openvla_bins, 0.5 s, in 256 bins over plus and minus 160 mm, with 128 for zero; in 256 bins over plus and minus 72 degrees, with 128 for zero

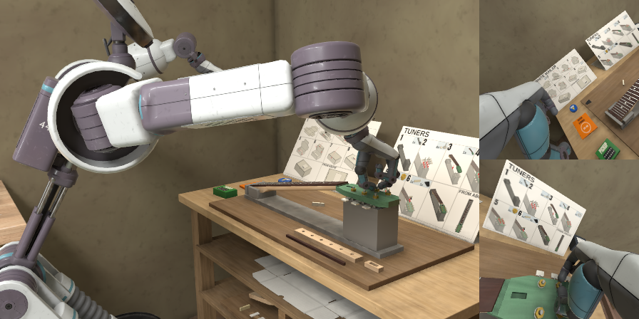R 372 83 1331, 3 97 22, 99 -7 15, 1, tips 20 42 134, 27 72 136, 9 56 79. L -74 -214 1882, 4 97 23, -94 12 -33, 42, tips 22 -16 147, 21 -101 148, 9 -55 93. Base. Camera 566, -4 -97 -23

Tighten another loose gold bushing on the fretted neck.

128 129 128 128 129 128 13 130 126 128 127 133 128 128 127 138 128 128 128 128 128 128 89 128 128 128 128 128 128 128 128 128 128 128 128
